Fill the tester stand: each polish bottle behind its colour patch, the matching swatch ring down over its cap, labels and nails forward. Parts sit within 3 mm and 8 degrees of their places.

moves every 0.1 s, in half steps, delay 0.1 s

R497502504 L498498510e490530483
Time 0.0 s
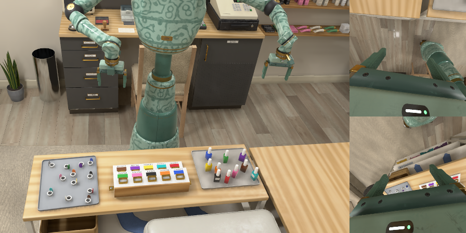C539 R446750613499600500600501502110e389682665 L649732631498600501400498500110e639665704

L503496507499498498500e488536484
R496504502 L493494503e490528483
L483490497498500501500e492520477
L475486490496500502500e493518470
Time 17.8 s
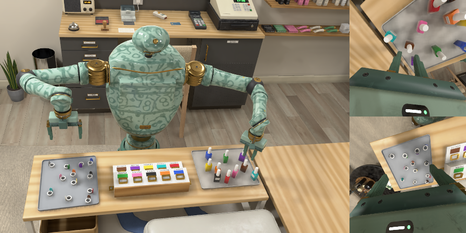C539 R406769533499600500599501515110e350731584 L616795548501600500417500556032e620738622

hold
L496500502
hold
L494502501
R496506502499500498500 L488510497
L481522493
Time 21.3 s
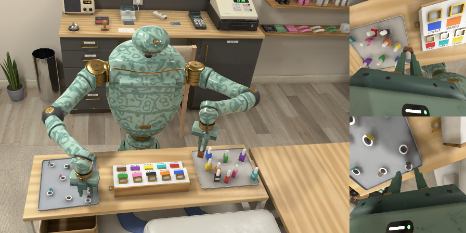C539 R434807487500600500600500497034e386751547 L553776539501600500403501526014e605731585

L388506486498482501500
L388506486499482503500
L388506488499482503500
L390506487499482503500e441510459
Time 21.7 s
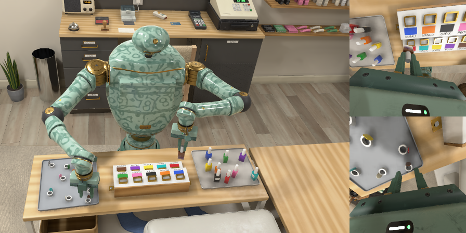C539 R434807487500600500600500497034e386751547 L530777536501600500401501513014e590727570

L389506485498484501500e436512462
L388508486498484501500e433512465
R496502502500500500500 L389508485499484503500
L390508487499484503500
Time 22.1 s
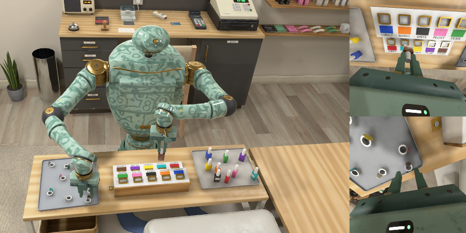C539 R435807487500600500600500497034e386751547 L507779533501600500400501500014e570726559

R499502503 L390510487499486503500
L390516487498488501500
L394528486498490501500
L400542485499490503500e434542496
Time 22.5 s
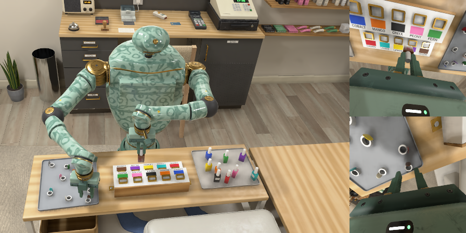C539 R435807487500600500600500497034e386752547 L485781531501600500401501489014e549726554

L417556488499492503500
L444564493498494501500
L470558497498496501500
L486540498
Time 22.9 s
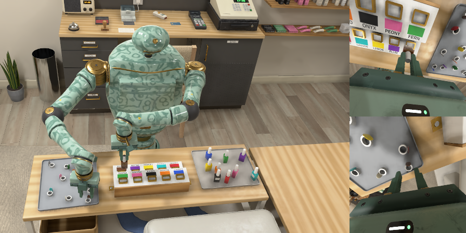C539 R435807487500600500600500497034e386751547 L468792528501600500401501483014e531734555

L495522498
hold
L498504501500498500500
hold
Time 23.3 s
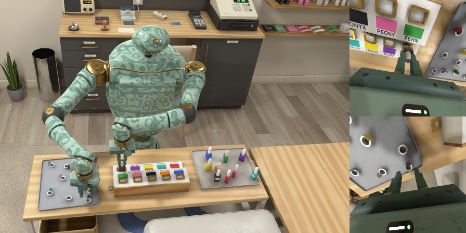C539 R435807487500600500600500497034e386751547 L466797528500600500402500482014e530737555

hold
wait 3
R499500503 L497504499
hold
hold
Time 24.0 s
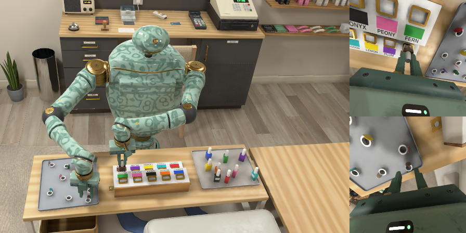C539 R435807487500600500600500496034e386751547 L467797528500600500402500482014e530737555

R498502501
hold
hold
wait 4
R499510503500502500500 L495500503
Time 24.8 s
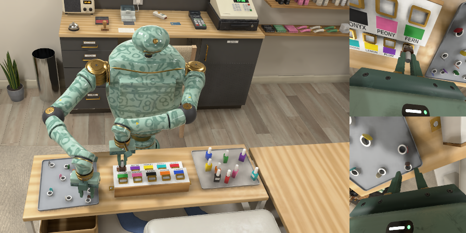C539 R435807487500600500600500497034e387751547 L467798528500600500402500482014e530738555

R502518504500504500500 L494502505
R502530504 L495508504
R499536503 L496514502
R499530503 L497518499
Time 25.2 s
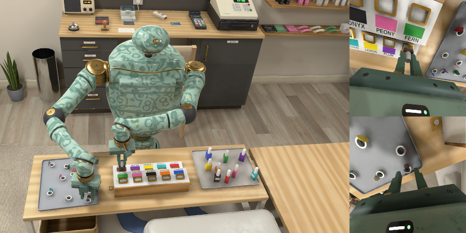C539 R435811487500600500600500495034e388753547 L466798528500600500402500482014e530738555

R499518503 L496516500
R497510504 L496512502
hold
L498504501
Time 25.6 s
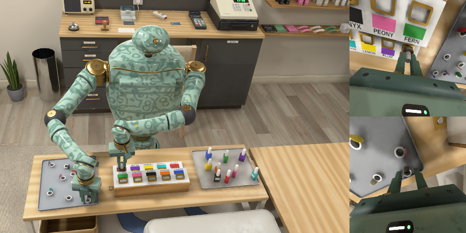C539 R436815487500600500600500495034e388755547 L466801528500600500402500482014e530740555

hold
R496502502500500500466 L496502500500502500518
hold
hold
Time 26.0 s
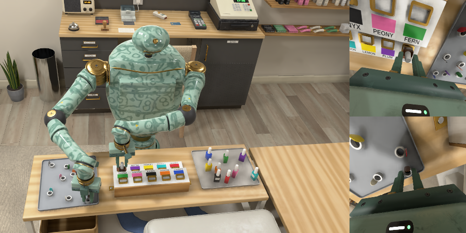C539 R435815487500600500600500495022e388755547 L466801528500600500402500482032e530740555

L498502501
R499494503 L498488501
R500478504 L496464502
R502468508 L511444506
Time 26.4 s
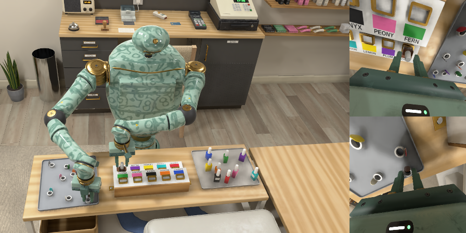C539 R436813487500600500600500495022e388755547 L466799528500600500402500483032e530739555

R505468515500498500500 L539434513500504500500
R509472520500496500500 L566446518500506500500
R513474523 L588470523502506499500
R516476525502496499500 L601492528502508499500e635504510
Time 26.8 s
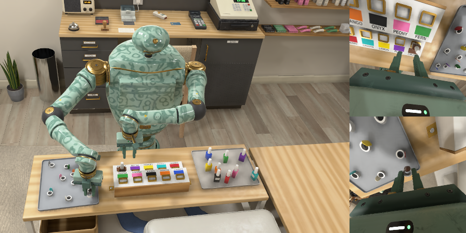C539 R438806490500600499600500497022e386751547 L477787531499600499401499485032e539731554

R517480527502494499500 L605500530502510499500e637514520
R518482529500494500500 L605502530501512497500e633514530
R518484529500494500500 L603502531501512497500
R517486532502492499500e528498485 L603502531501512497500
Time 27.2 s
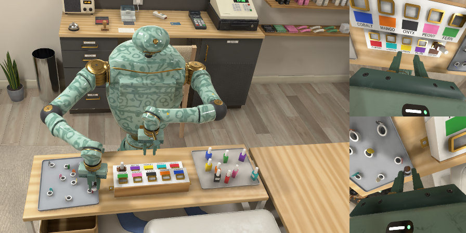C539 R442801495500600499600500500022e385749547 L499787536499600499400499493032e563730557

R517488532502492499500 L605504530502514499500
R519488531502492499500 L605504530504514498500
R520486528500492500500 L605502530503516496500
R519488531500492500500 L605502530501516497500e607524587
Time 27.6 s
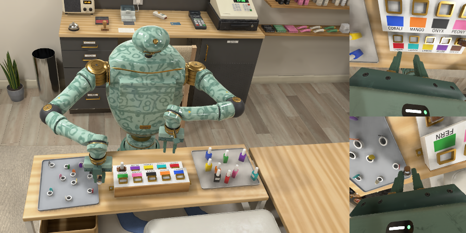C539 R447798501500600500600500506022e384748547 L522787542499600500400499503032e584731566

R519488531500492500500 L603502531501516497500
R518486529500492500500 L603502531502516499500
R518486529502492499500 L603502531502516499500
R519488531501492497500 L603502531501516497500
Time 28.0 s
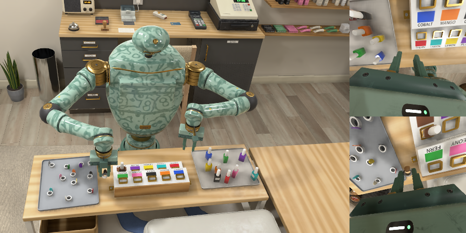C539 R451794507500600499599501513022e385746547 L545787548499600500401499515032e603734582

R519488531499490498500 L603502531501516497500
R517488532500492500500 L603500531501514497500
R519486531502492499500 L605500530501514497500
R518486529502492499500 L602500530499514498500
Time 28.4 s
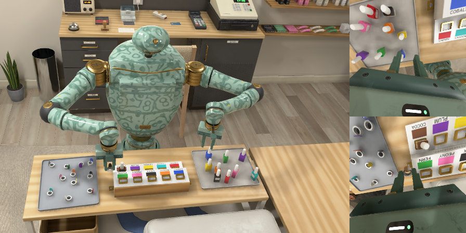C539 R456791514500600499598500519022e385744546 L568787554500600500403500526032e615735603

R518488529500492500500 L602502530500514500500
R518490529500494500500 L603500531502512499500
R519490531500494500500 L602500530501510497500
R520492533502494499500 L601502528499510498500
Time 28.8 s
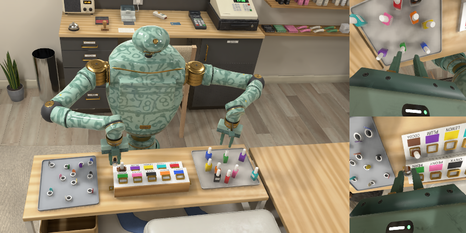C539 R461788520500600499597500524022e387742545 L591787560499600500406499535032e620734624

R519498531502496499500 L600506530499508498500
R518506529500496500500 L588516527501506497500
R515518526500496500500 L569530521501506497500
R508524518 L544536513
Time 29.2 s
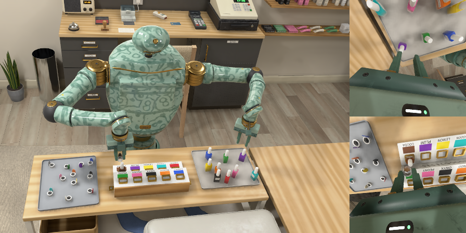C539 R466788526500600500596500527022e390741543 L612790565500600500409500541032e620732638

R502524508 L516530506499502498500
R499518503 L501518502
L496506502
L495502503500500500500
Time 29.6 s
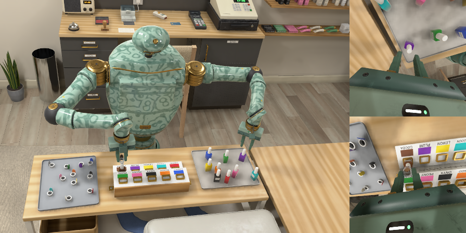C539 R467792527500600500596500528022e391743543 L616795566500600500409500542032e620732640

hold
hold
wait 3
L495496503
hold
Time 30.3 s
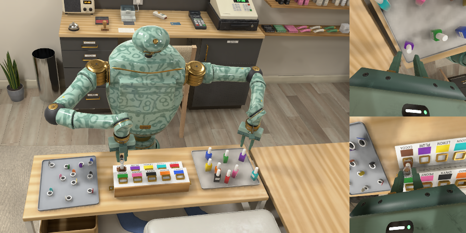C539 R467792527500600500596500528022e391743543 L616796567500600500409500542032e620732640

hold
hold
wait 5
R497504504500494500500 L490506493
R499510503500490500500 L487516486
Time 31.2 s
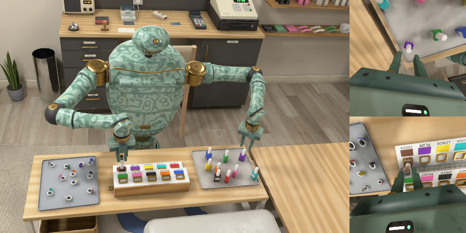C539 R467792527500600500596500528022e391743543 L616795567500600500409500542032e620732640

R498518501e534516488 L488528488
R498526501e535522490 L494534496
R496538502 L496528502
R496544502 L497518504
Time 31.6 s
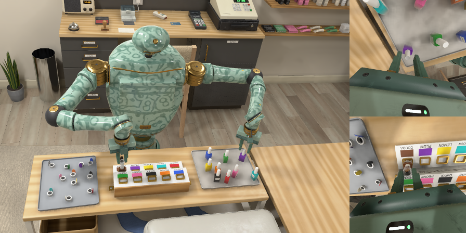C539 R467795527500600500595500532022e392747543 L615801564500600500409500542032e620734637

R496536502
R496522502
hold
hold
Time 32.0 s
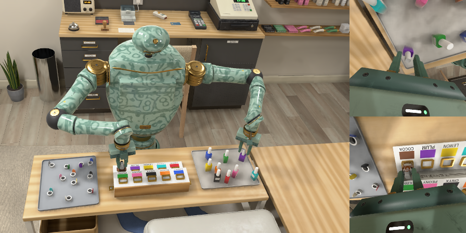C539 R467802527500600500595500532022e392751544 L615803564500600500409500542032e620734637

hold
R496502502499500498512 L496500500500500500468
hold
R496502502500500500500 L495500503
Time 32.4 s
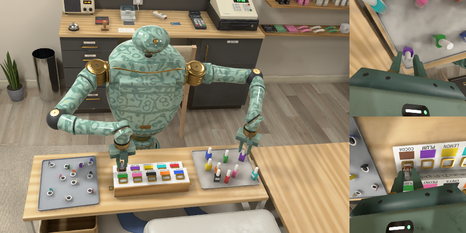C539 R467802527500600500595500532030e391751545 L615803564500600500409500542015e620734637

hold
R496490502 L495486503
R496468502 L496460502
R486448504500500500496 L492430502500498500500
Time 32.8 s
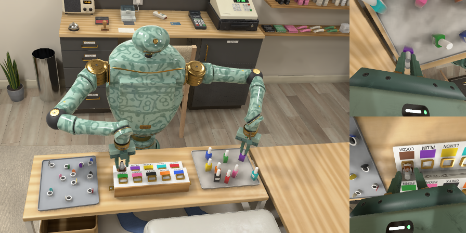C539 R467801527500600500595500532034e391751544 L615802564500600500409500542014e620734637

R468436511500502500500 L485408500500496500500
R441448516500506500500 L464404493500494500500
R415480522502508499500e457484520 L436418486501492502500
R399508525502510499500 L410440478501490502500
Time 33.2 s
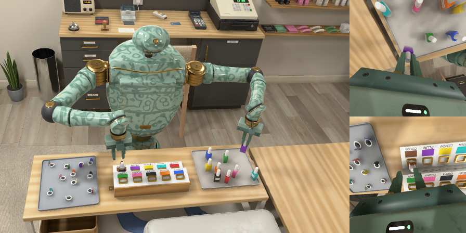C539 R461789529500600499595500530030e385741546 L612785564500600499408501540014e620732637

R395522525500512500500 L392464473502490499500
R397528526500514500500 L386482474502488499500
R399530525502514499500 L386494474501486502500e491502425
R401536524503514501500 L388502473499486503500e488500426
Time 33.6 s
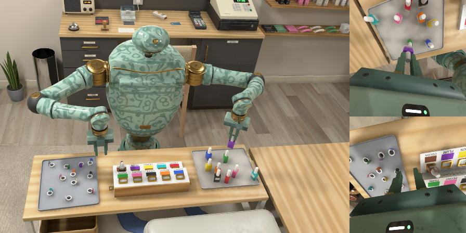C539 R440791534500600499598500522030e367742560 L592776559501600500405501533014e620733624

R405548524501512502500 L388508473499486503500
R423556520500512500500 L386512474501484502500
R449560513500510500500 L385512472500484500500
R470552507502506499500 L388514473498484501500
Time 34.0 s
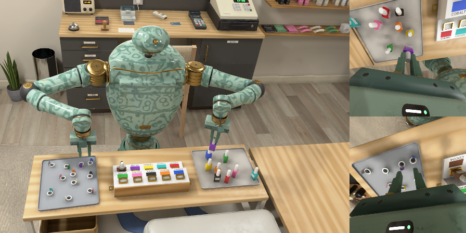C539 R422800539500600499599500513030e354742577 L568778553501600500402500522014e615732604

R486536504502504499500 L388514473499482503500
R493520503 L386514474499482503500
R496510502 L388512473499484503500
L388512473499484503500
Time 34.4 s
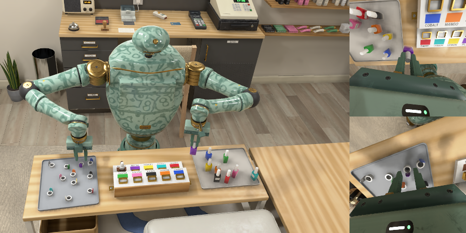C539 R418808540500600500600500509030e353744580 L545781547501600500400501509014e604731584

L385514472499484503500e434516438
L385516472499484503500e433518445
L388514473499486503500e432516454
L390514472499486503500e430516460
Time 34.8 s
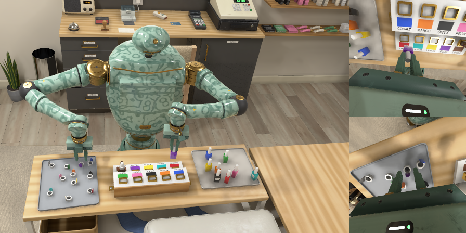C539 R418808540500600500600500509030e353744580 L522783541501600500400501497014e585730567

L388514473499488503500e426518464
L388516473498488501500e427520470
R495504503 L388520473498490501500
L402530475499492503500
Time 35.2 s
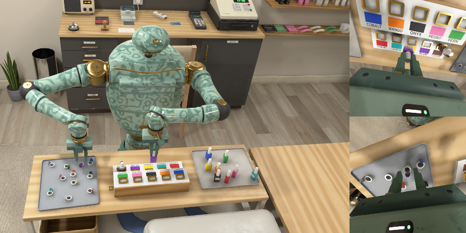C539 R418808540500600500600500509030e353744580 L499786536501600500401501488014e564731557

L422542479499494503500
L449546486499496503500
L475536494499496503500
L493522499
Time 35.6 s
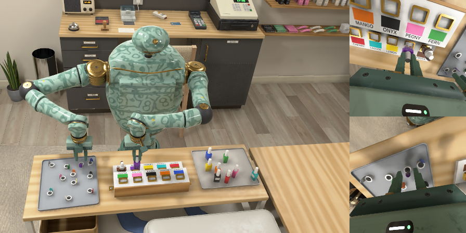C539 R418808540500600500600500509030e353744580 L482794531501600500401501483014e547736554

hold
L498504501
hold
hold
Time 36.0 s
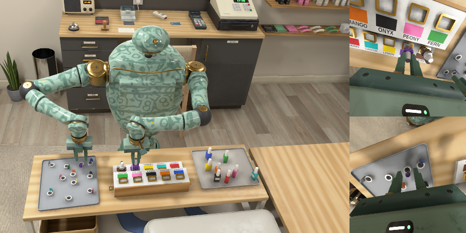C539 R418808540500600500600500509030e353744580 L482796531500600500402500482014e547738554

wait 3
R496506500 L498504501
hold
L497502499
hold
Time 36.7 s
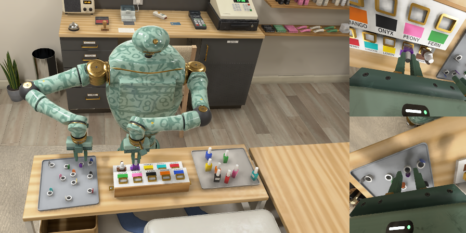C539 R418808540500600500600500509030e353744580 L482797531500600500402500482014e547739554

hold
R495510503499512498500 L498502501
R494518501499522498500 L500506500
R494530501500516500500 L500512500
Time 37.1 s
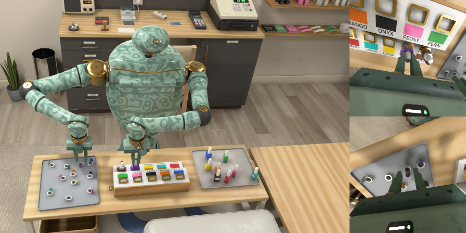C539 R418809540500600500600500506030e353744580 L482797531500600500402500482014e547739554

R496538502 L497514499
R496532502 L497516499
R496522502 L496516502
L498512501
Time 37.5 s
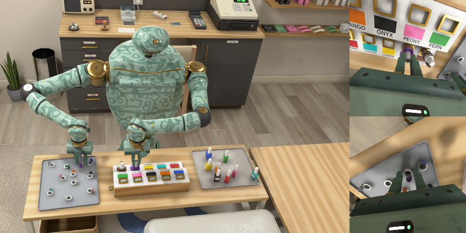C539 R418815539500600500600500499030e354746579 L482799531500600500402500482014e547740554

L496508502
hold
hold
hold
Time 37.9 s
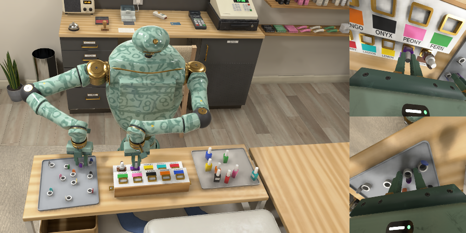C539 R418815539500600500600500499030e354746579 L482801531500600500402500482014e547741554

R496504502500500500470 L497502499500500500518
hold
L496502502
hold
R495498503499496498500 L496490502
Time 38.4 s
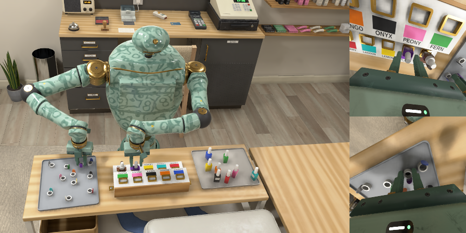C539 R418816539500600500600500499022e354746579 L482801530500600500402500482032e547741554

R495484503500486500500 L496468502
R496476502500478500500 L509446505
R496474502500474500500 L530434508e562464506
R499474503500472500500 L559444512500498500500e586472513
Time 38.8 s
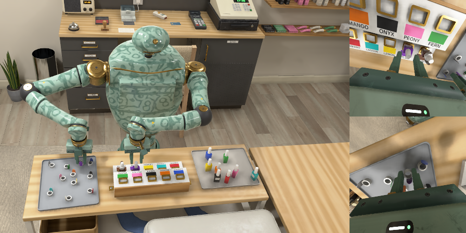C539 R418812539500600499600500509022e353745580 L483795531500600500402500482032e548737554

R504474503502470499500 L581468517e608486523
R507478501502468499500 L593490520502498499500e618500531
R511482499500468500500 L600500520e621508541
R514484498500468500500 L600502520501498497500e618512549
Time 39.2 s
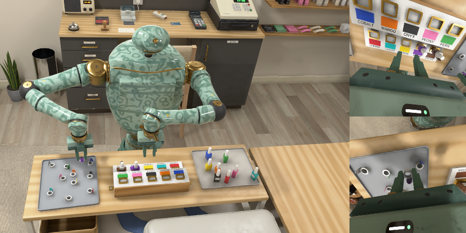C539 R419806539500600500595500531022e353743579 L499787534499600499402499481032e565732557

R519484498500468500500 L599502522
R522488499500468500500 L599502522502498499500
R523490498500466500500 L599502522502496499500
R522492499500466500500 L599502522
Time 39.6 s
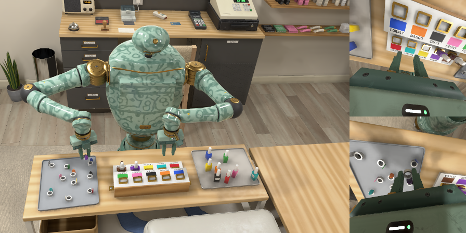C539 R424801539500600500585500553022e356744575 L521787538499600500402499479032e584732566

R522492499500466500500 L599502522501498497500
R523492498500466500500 L599502522501498497500e583520587
R524494495500464500500 L599502522
R525496497500464500500 L601506521502498499500
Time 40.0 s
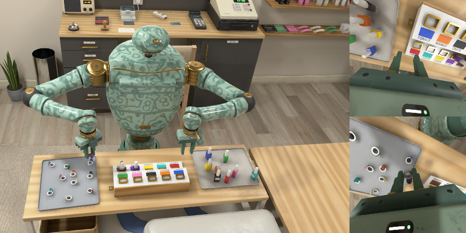C539 R430799538500600500568500573022e359745570 L543787541500600499403500478032e601733580

R523494498500464500500 L599510522
R523494498499464498500 L584522520499498498500
R523494498499464498500 L560534514499498498500
R523494498500464500500 L533538509
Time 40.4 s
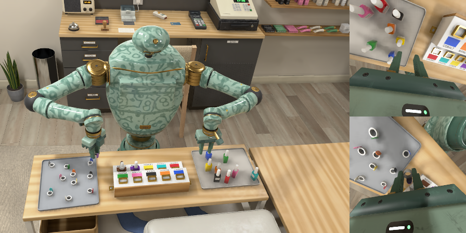C539 R436797537500600499546500589022e363747565 L563789545499600500403499476032e612735597

R525494497500464500500 L513528505
R525494497500462500500 L502516504
R523494498500462500500
R523494498500462500500
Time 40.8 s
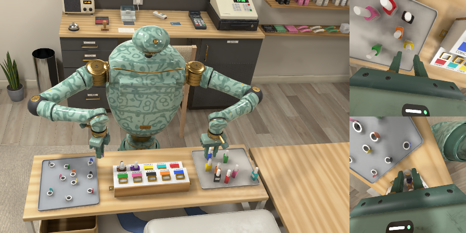C539 R442795536500600499519501598022e368748559 L569795546500600500403500476032e614738602

R525494497500464500500
R525494497500464500500
R523494498499462498500e557508460
R523492498499462498500e557508462
